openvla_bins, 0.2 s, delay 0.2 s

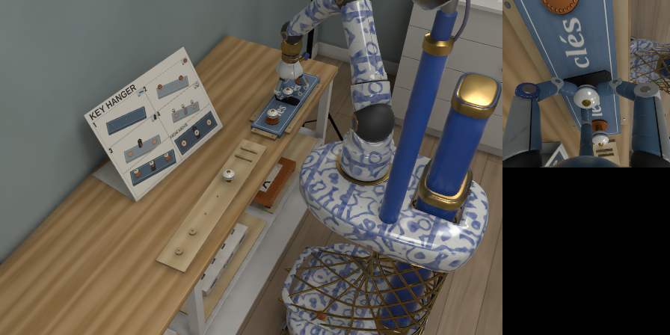R 128 -258 1964, -1 70 72, 33 68 -65, 31, tips 0 -23 132, 20 12 132, -20 12 132. Base. Camera 1265, 1 -70 -71

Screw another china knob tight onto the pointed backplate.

128 128 128 128 132 133 28 128 128 128 128 128 128 128 128 128 128 128 128
